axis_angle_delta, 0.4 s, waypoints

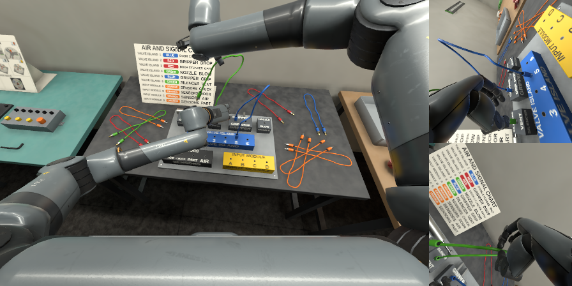R 707 -23 356, 4 -37 -93, 100 7 1, 0, tips 16 36 107, 24 53 108, 6 45 64, -14 43 56. L 608 -16 147, 55 10 -83, -35 93 -12, 29, tips 16 -24 123, 26 -69 125, 6 -70 124, -16 -88 121. Base. Head 0 57. Camera 121 1 715, 54 0 -84, 0 -100 0

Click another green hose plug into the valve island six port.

right position: -4.4 -3.6 -2.3; rotation: -0.18 -0.03 0.98 14.6; thumb: 0.2 0.6 -0.3; index: 0.0 -0.6 -0.3; middle: 0.0 0.0 0.0; ring: 0.0 0.0 0.0
left position: -7.9 1.2 4.8; rotation: 0.21 -0.25 -0.95 13.4; gripper: 2.9; thumb: 0.0 -0.1 0.0; index: 0.0 0.0 0.0; middle: 0.0 0.0 0.0; ring: 0.0 0.7 0.0
base: 0.0 0.0 0.0
